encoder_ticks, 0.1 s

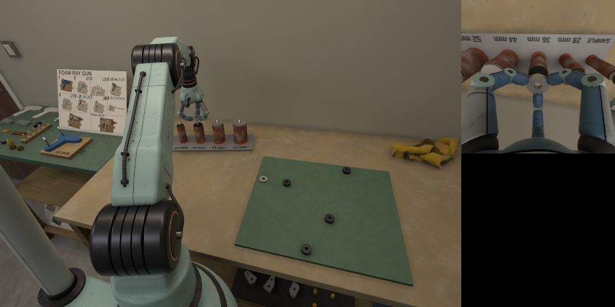R joints -18 52 53 -2 69 -53, 625 208 124, 0 -1 -100, 30 95 0, 31, tips 0 -25 132, 21 11 132, -20 11 132. Torso joints 300. Base. Camera -204 -253 664, 73 29 -62, 30 -95 -9
1838,2644,2648,2020,2834,1442,31,0,-25,132,21,11,132,-20,11,132,300,0,0,2048

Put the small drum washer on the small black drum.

1838,2651,2652,2020,2822,1443,17,0,-23,131,16,9,130,-16,9,130,300,0,0,2048
